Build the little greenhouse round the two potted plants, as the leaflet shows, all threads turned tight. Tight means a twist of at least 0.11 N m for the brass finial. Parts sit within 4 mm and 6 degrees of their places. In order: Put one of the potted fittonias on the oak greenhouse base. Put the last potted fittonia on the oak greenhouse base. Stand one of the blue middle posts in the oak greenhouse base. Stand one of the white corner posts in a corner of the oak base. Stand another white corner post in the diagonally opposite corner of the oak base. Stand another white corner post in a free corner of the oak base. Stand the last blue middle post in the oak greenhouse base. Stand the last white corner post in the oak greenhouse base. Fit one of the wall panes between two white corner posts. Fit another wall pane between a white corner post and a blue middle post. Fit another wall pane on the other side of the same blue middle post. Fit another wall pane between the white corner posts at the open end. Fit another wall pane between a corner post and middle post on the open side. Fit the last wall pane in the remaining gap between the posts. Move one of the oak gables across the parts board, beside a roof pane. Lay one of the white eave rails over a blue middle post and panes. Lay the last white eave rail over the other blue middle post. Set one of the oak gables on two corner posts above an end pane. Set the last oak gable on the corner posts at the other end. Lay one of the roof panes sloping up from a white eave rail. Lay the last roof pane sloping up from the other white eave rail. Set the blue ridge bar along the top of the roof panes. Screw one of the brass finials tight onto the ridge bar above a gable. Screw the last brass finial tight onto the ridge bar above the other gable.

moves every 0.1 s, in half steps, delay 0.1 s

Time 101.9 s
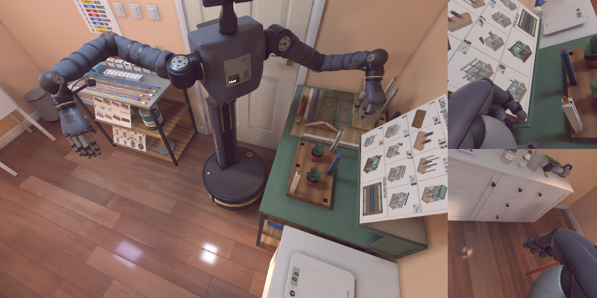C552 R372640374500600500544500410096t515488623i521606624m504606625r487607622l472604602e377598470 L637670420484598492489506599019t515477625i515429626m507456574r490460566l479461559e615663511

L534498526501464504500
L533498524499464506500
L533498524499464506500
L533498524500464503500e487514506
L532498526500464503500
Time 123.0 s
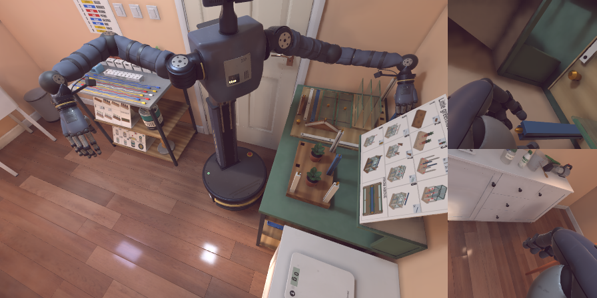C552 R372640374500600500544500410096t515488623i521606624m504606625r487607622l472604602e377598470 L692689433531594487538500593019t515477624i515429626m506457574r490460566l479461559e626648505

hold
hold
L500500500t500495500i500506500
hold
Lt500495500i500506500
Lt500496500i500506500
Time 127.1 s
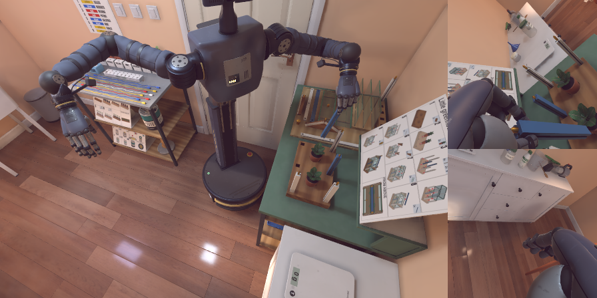C552 R372640374500600500544500410096t515488623i521606624m504606625r487607622l472604602e377598470 L607658413510597477531519593005t517468624i517441626m506455563r490457556l478459551e621647520

L441482450494498508500e525492443
L438496447494498508500e508544418
L432516440495500507500e493576404
L437546446495500507500
L451574460495498507500
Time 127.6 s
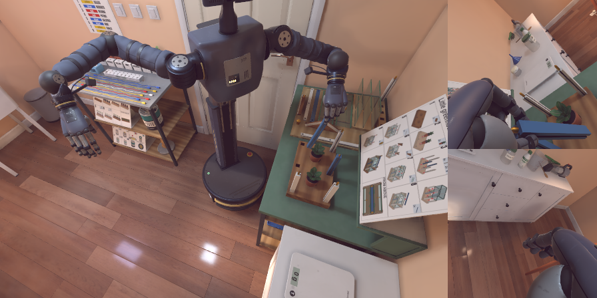C552 R372640374500600500544500410096t515488623i521606624m504606625r487607622l472604602e377598470 L589658398504596473529525592005t518468624i517441626m506455563r490457556l478459551e626649501

L471590477495498507500
L488592492
L497576500497500503500
L500554500
L499530498
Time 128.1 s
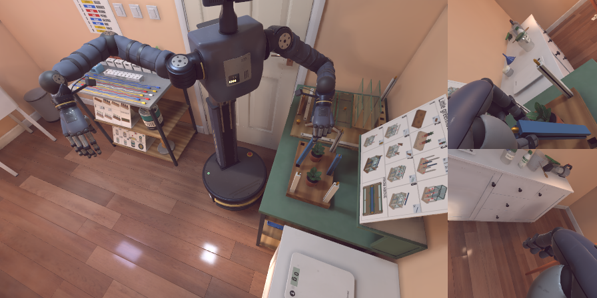C552 R372640374500600500544500410096t515488623i521606624m504606625r487607622l472604602e377598470 L584680394500595470527529592005t518468624i517441626m506455563r490457556l478459551e619662501

L499512498
hold
Lt501483494
L501498502
hold
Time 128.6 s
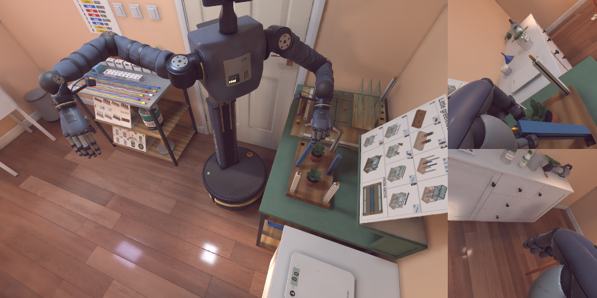C552 R372640374500600500544500410096t515488623i521606624m504606625r487607622l472604602e377598470 L584682393500595470527529592005t517468624i517441626m506455563r490457556l478459551e617664502

hold
L500498500
hold
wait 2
L502500499500504500500
L502500499500508500500
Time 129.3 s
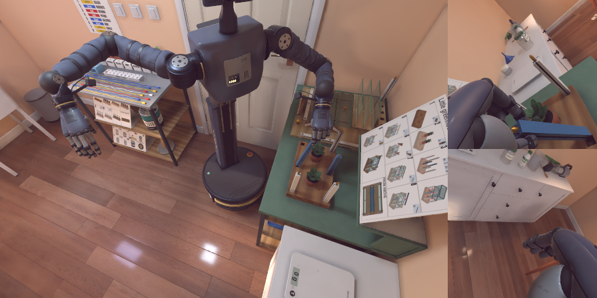C552 R372640374500600500544500410096t515488623i521606624m504606625r487607622l472604602e377598470 L584682393500595470527529592005t517468624i517441626m506455563r490457556l478459551e618663502

L503502500501510502500
L503504500501508502500
L500510500500506500500
L500516500
L505512503
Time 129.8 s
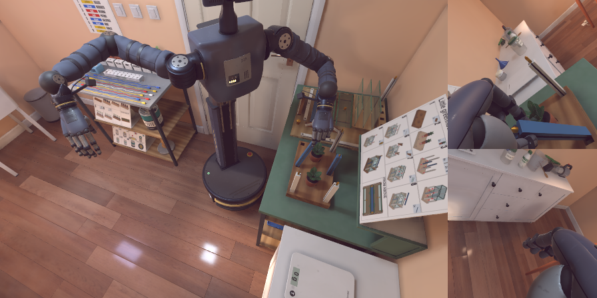C552 R372640374500600500544500410096t515488623i521606624m504606625r487607622l472604602e377598470 L584684393498596471534528590005t517468624i517441626m506455563r490457556l478459551e619661502

L509504505
L512500505
L509500505502500499500
L500500500503500495500
L488498495505500491500
